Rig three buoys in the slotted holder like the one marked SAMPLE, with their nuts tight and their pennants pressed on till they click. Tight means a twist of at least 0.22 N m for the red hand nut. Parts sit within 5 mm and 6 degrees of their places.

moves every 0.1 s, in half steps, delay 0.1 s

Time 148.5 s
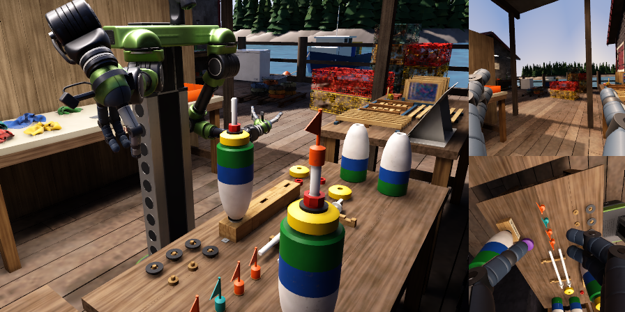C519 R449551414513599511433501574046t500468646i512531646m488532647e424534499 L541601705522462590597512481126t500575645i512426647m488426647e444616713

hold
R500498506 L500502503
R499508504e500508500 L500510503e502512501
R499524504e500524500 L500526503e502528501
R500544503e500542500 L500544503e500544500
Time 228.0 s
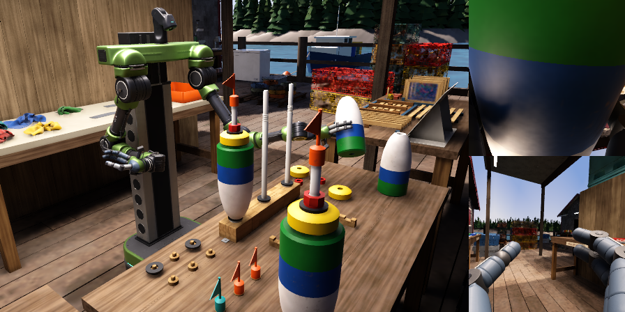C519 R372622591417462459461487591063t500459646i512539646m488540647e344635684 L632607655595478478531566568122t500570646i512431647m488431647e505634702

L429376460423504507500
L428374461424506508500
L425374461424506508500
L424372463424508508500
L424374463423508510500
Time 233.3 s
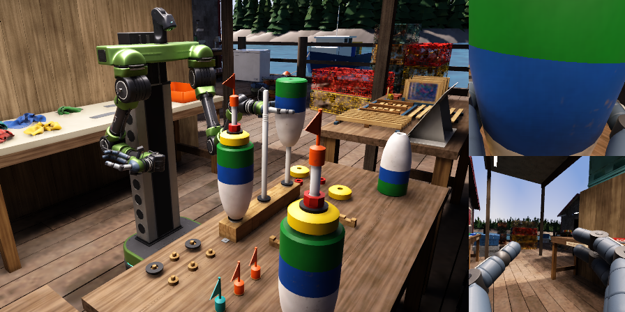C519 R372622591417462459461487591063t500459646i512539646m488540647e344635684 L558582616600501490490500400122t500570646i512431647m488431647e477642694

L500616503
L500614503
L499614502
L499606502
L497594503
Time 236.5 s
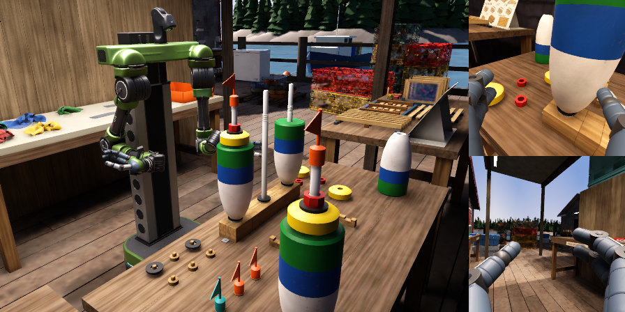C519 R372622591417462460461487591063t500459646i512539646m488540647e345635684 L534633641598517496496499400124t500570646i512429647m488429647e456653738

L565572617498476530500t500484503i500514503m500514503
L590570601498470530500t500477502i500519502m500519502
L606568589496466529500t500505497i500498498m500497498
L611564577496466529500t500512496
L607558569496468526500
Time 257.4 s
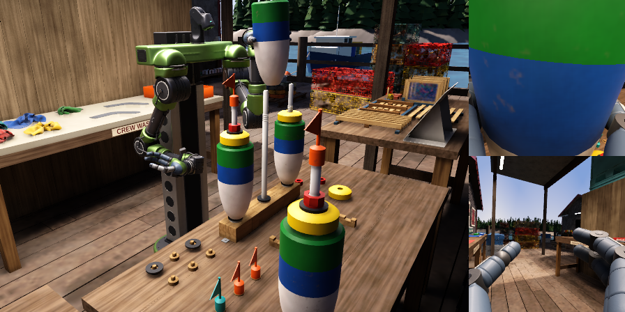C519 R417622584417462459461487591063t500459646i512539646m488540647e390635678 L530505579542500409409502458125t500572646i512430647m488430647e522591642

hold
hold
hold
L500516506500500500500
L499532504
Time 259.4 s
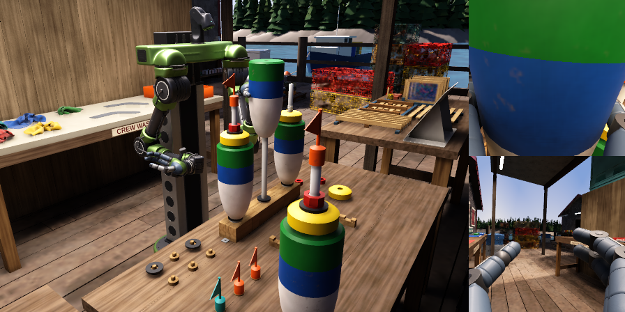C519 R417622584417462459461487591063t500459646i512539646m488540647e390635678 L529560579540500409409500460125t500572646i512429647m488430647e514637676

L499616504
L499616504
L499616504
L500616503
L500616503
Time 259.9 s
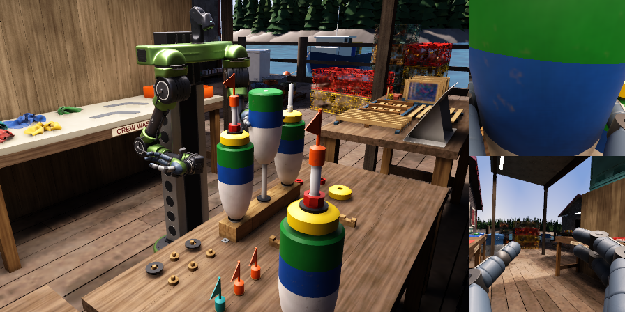C519 R417622584417462459461487591063t500459646i512539646m488540647e390635678 L529587579540500409409500460125t500572646i512429647m488430647e509648697

L500616503
L499614502
L499606502
L499594502
L500574503
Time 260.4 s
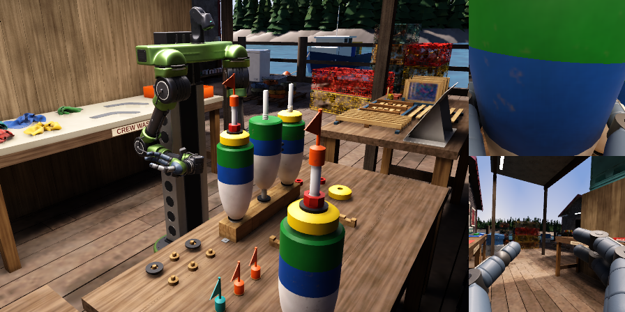C519 R417622584417462459461487591063t500459646i512539646m488540647e390635678 L529613579540500409409500460125t500572646i512429647m488430647e506652712

L500556503t500479506i500517505m500515505
L500532503500498500500t500493502i500506502m500505502
Lt500501500i500499500m500499500
Lt500501500i500498500m500498500
Lt500502500i500497500m500497500
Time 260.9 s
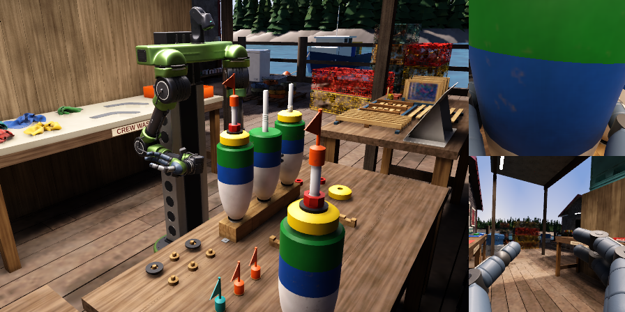C519 R417622584417462459461487591063t500459646i512539646m488540647e390635678 L529620579541500409409500459126t500577644i512425646m488425646e505653715

Lt500502499i500497499m500497499
Lt500504498i500495498m500495498
Lt500504497i500495497m500495497
Lm500496498
Lt500501499i500499499m500499499
hold
L500500500t500499501
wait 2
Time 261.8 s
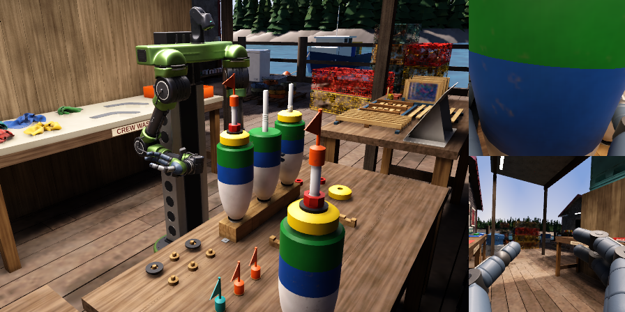C519 R417622584417462459461487591063t500459646i512539646m488540647e390635678 L529620579541500409409500459126t500581642i512420643m488421644e505653715

hold
hold
L485498532
L471500565
L460500589
L457500598
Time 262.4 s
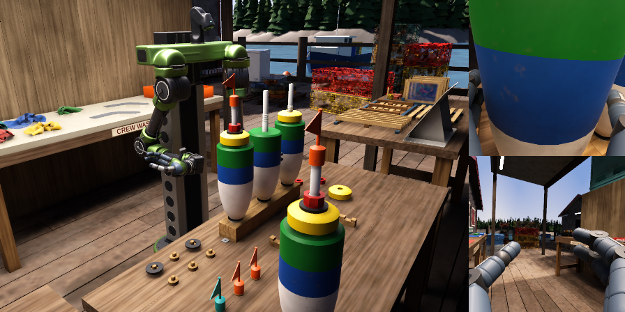C519 R417622584417462459461487591063t500459646i512539646m488540647e390635678 L526620585541500409409500459126t500580643i512420643m488421644e503653724

L457504598500500500500
L459516599502502501500t500496502i500503502m500503502
L465538607506504502500t500488503i500511503m500511503
L476558617510506506500i500511503m500511503
L503572622515504507500t500495501i500502501m500502501
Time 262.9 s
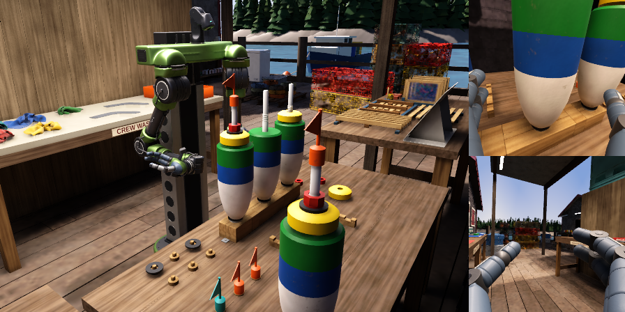C519 R417622584417462460461487591063t500459646i512539646m488540647e390635678 L517625608540503408408500460126t500573645i512426646m488427646e499651751

L536578618519500509500t500491502i500508502m500508502
L568572601520498507500t500498500i500504500m500503500
L588560582520496507500t500489503i500511503m500510503
L601548561519496506500t500479503i500517503m500516503
L607542550517496504500t500503499i500499499m500499499
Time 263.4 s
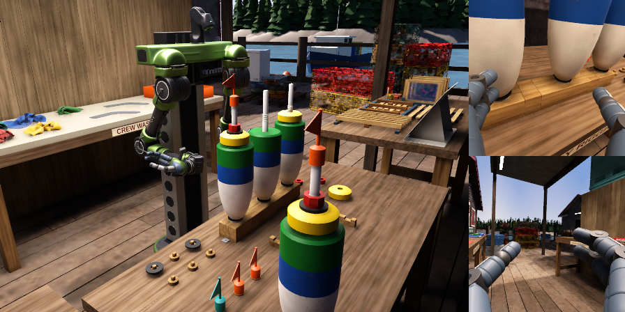C519 R417621585417462460461487591063t500459646i512539646m488540647e390635678 L528641632539518410408500460110t500563647i512436648m488436648e481644763

L618540547517498504500
L630538549517498504500
L641538548517500504500i500495499
L646538545518500507500
L653536534518498507500
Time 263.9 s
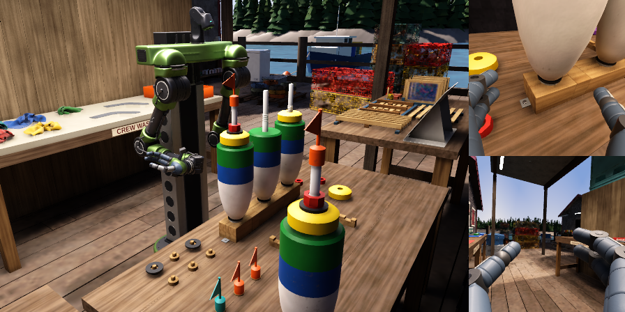C519 R417622585417462459461487591063t500459646i512539646m488540647e390635678 L556650643538531413408502460117t500568646i512434647m488434647e481650740

L654532517518496507500
L654524487516494506500
L649518459515490507500
L636510440513488509500
L621506433513488509500
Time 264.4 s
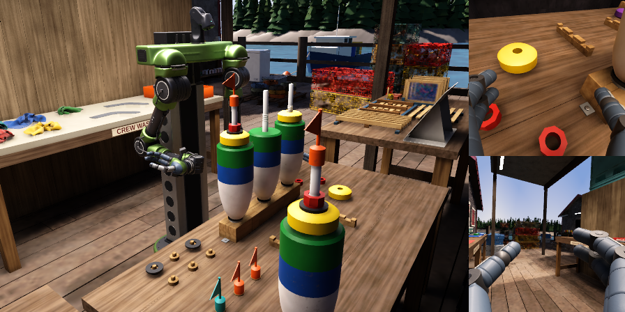C519 R417622585417462459461487591063t500459646i512539646m488540647e390635678 L591657642539543419410501457117t500568646i512433647m488434646e510653725

L597504436510490506500
L574502448506490505500
L543500469505494504500
hold
hold
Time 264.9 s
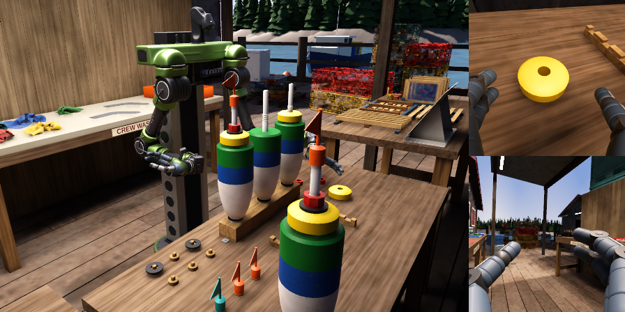C519 R417622584417462459461487591063t500459646i512539646m488540647e390635678 L609658631541550424412500452117t500568646i512433647m488434646e526650717

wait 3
L497498500
hold
L497498500
hold
hold
L505514488
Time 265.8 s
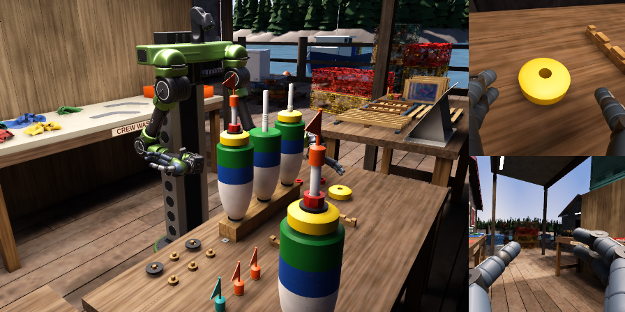C519 R417622584417462459461487591063t500459646i512539646m488540647e390635678 L609658631542550424412500452117t500568646i512433647m488434646e526650717

L514532475
L520548462
L522554456t500496500i500504500m500505500
L524552457i500505500
L521548460t500496500m500505500
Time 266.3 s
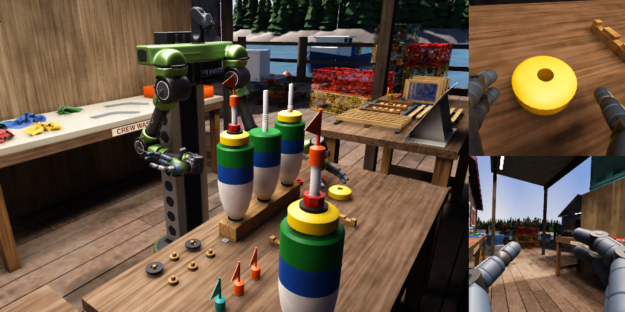C519 R417622584417462459461487591063t500459646i512539646m488540647e390635678 L614668623541550424412500452111t500565646i512436647m488437647e530648714

L517538468t500496500i500505500m500505500
L512528476t500496500i500505500m500505500
L506514487t500496500m500505500
L501506496t500496500i500505500m500505500
Lt500496500i500505500m500505500
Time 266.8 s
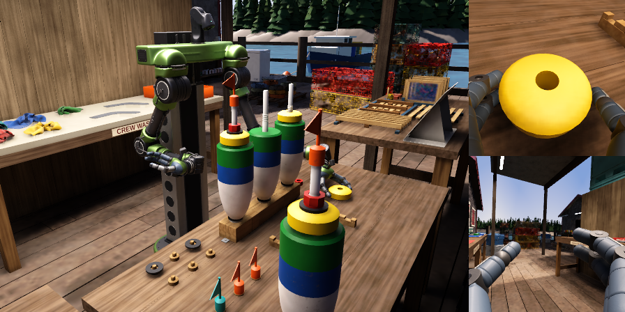C519 R417622584417462459461487591063t500459646i512539646m488540647e390635678 L617674617542550424412500452099t500559646i512443647m488444646e534646711

Lt500496500i500505500m500506500
Lt500496500i500505500m500506500
Lt500501500i500499500m500506500
L497498500500498500500t500498500i500502500m500503500
Lt500490501i500508501m500508501
Lt500482501i500513501m500512501
L499492502500502500500t500481501i500515501m500514501
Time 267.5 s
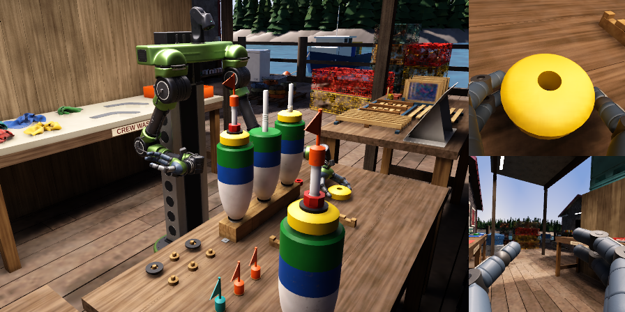C519 R417622584417462459461487591063t500459646i512539646m488540647e390635678 L617674617542550425413500451093t500556646i512445647m488447646e533647711

L500466500t500481500i500516500m500516500
L500432500t500482500
L493404499499498502500
L485388495t500483500
L475372492497494503500
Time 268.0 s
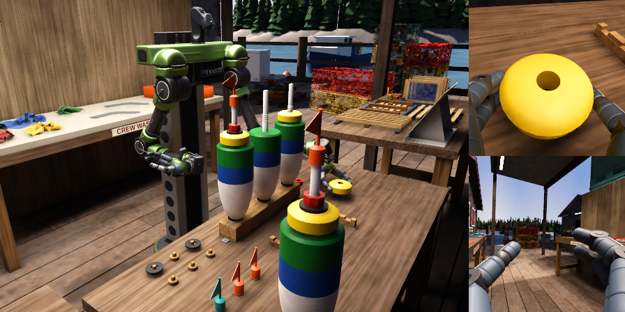C519 R417622584417462459461487591063t500459646i512539646m488540647e390635678 L616662617542551425413500451091t500554646i512446647m488447646e534646710

L472356489499492504500
L467344490498492506500
L464340490498492506500
L463342491496492505500
L461340490496490505500
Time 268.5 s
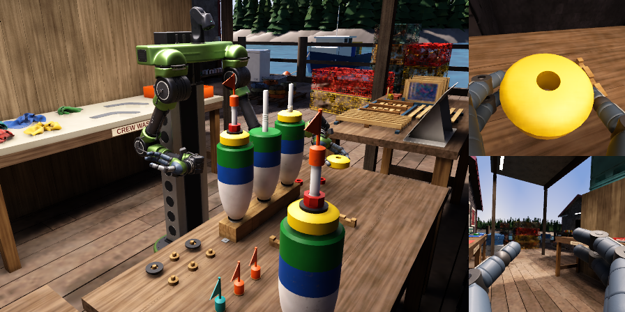C519 R417622584417462459461487591063t500459646i512539646m488540647e390635678 L609629615544551427416496446091t500554645i512446647m488447646e538644705

L460342492496490505500
L458340493496490505500
L458342493495488503500
L456342493495488503500
L454344492495488503500
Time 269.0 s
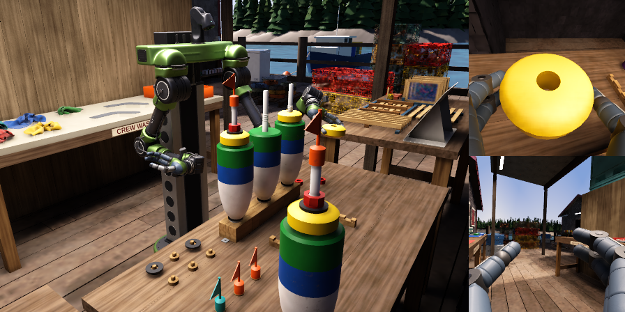C519 R417622584417462459461487591063t500459646i512539646m488540647e390635678 L601593613549551429421491439091t500554645i512446647m488447646e548634693

L450344491495488503500
L442348487493486502500
L432352484492484501500
L414368471490482496500
L398386456491480492500
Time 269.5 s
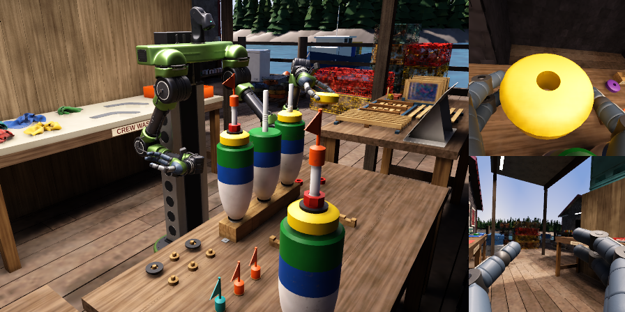C519 R417622584417462459461487591063t500459646i512539646m488540647e390635678 L588559610556548433428487431091t500554645i512446647m488447646e554615673

L383416433492476491500
L378440415496474489500
L378460400504474493500
L382472392511474496500
L389480393514474499500
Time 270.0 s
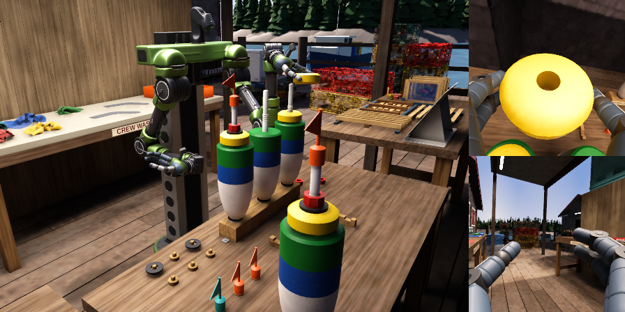C519 R417622584417462459461487591063t500459646i512539646m488540647e390635678 L563543592570543443442489419091t500554645i512446647m488447646e526604649

L399486400516476500500
L417488415516480500500
L437492435513486500500
L463494463507492501500
hold
